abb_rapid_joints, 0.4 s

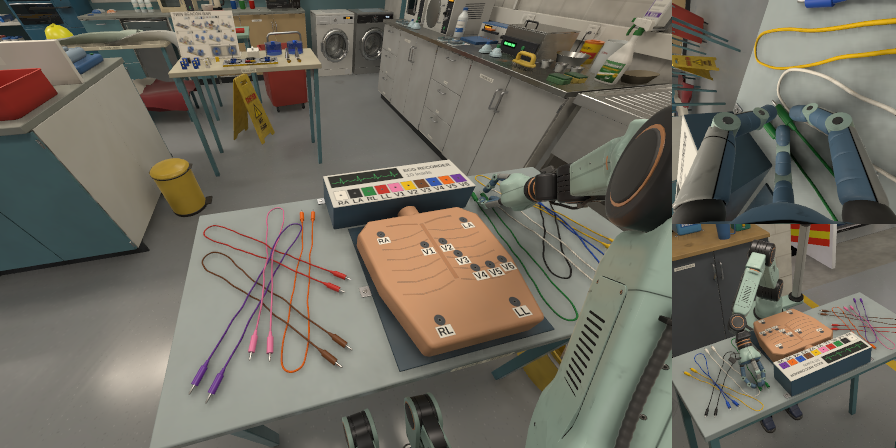R joints 46 23 96 74 37 85, 533 -369 17, 71 -5 -71, -70 5 -71, 19, tips 0 -18 147, 15 8 146, -15 7 146. Torso joints 87. Base. Head -13 46. Camera 79 192 484, 68 -16 -72, -22 -97 0
MoveAbsJ [45.7,22.5,96.1,73.8,36.6,85.3], vmax, fine, tool0;
g_MoveTo 18.5;
Set_thumb [0.0,-18.1,146.9];
Set_index [14.7,7.6,145.6];
Set_middle [-15.4,7.5,145.8];
Set_torso [86.6];
Set_base [0.0,0.0,0.0];
Set_head [-12.9,45.8];

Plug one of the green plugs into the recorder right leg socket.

MoveAbsJ [45.5,22.9,96.1,74.2,36.4,84.9], vmax, fine, tool0;
g_MoveTo 20.5;
Set_thumb [0.0,-18.3,147.0];
Set_index [15.7,9.9,147.4];
Set_middle [-15.7,9.3,146.4];
Set_base [-0.1,-0.1,0.0];
Set_head [-12.8,45.8];
